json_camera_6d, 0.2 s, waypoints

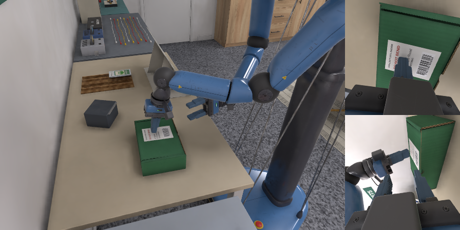R 73 -15 976, -88 37 -30, 11 78 62, 49. L -72 52 942, -20 78 59, 96 3 30, 0. Base. Camera 1492, -1 -81 -58
{"right": {"position": [0.073, -0.015, 0.976], "rotation": [-0.462, -0.512, 0.724, 0.109, 0.778, 0.619], "gripper": 0.049}, "left": {"position": [-0.072, 0.052, 0.942], "rotation": [-0.216, -0.619, 0.755, 0.955, 0.026, 0.295], "gripper": 0.000}, "base": [0.000, 0.000, 0.000]}

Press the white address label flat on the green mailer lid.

{"right": {"position": [0.081, -0.024, 0.974], "rotation": [-0.463, -0.512, 0.723, 0.109, 0.777, 0.620], "gripper": 0.056}, "left": {"position": [-0.062, 0.057, 0.952], "rotation": [-0.225, -0.619, 0.753, 0.953, 0.020, 0.301], "gripper": 0.000}, "base": [0.000, 0.000, 0.001]}
